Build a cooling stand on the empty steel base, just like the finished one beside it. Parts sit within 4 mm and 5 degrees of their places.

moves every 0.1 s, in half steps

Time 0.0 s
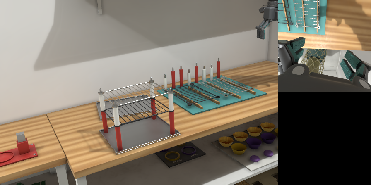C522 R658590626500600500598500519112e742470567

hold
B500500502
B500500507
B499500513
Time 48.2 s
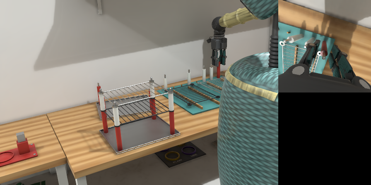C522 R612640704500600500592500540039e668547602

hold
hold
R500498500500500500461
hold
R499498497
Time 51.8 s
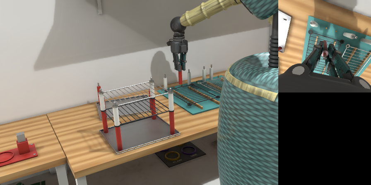C522 R545628657501600500592499540016e635525592

R398502475e419506503
R396502479e418510500
R396504480e416514500
R397504483e416516500
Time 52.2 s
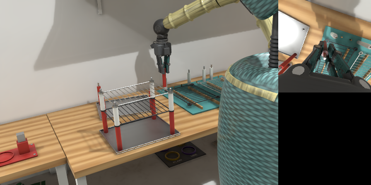C522 R522629653501600500592499540015e616527593

R398502484e416520498
R401502487e417524496
R408502488e424526496
R428502492
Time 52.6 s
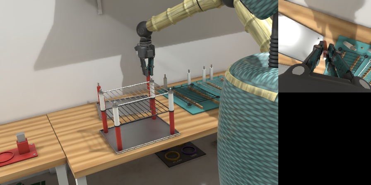C522 R500630650501600500592499540015e598532592

R452502495
R477500497
hold
hold
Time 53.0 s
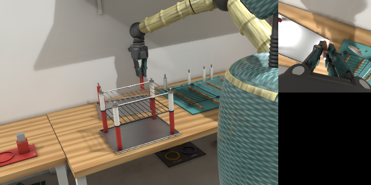C522 R494630649500600500592500540015e592534591

hold
hold
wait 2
R502500501
hold
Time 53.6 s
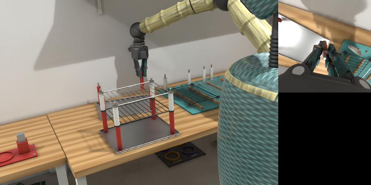C522 R494630649500600500592500540015e593534591

hold
hold
R504512491
R507524483
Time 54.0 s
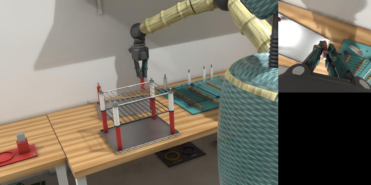C522 R495633648500600500592500540015e593534591

R506526485
R501522492
R499522497
R500524500
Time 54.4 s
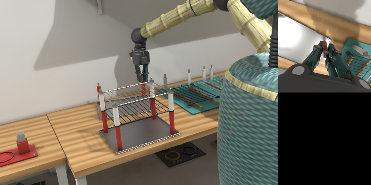C522 R495638647500600500592500540015e593535592

R500522500
R500520500
R501512498
hold
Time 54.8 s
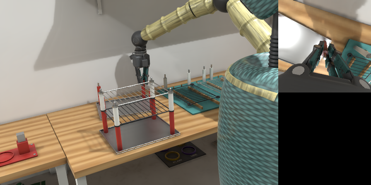C522 R495641647500600501592500540016e592536592

hold
R500504500
R500504500498500499523
hold
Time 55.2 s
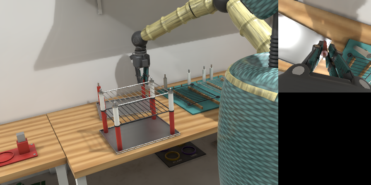C522 R495641647500600500592500540028e592536593

hold
hold
hold
hold
hold
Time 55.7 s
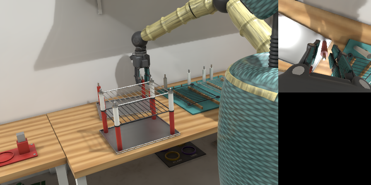C522 R495641647500600500592500540039e592536593

R500478500
R501456498500500500508e511486494
R508432497500498500500e522476490
R517424496500494500500e529468488
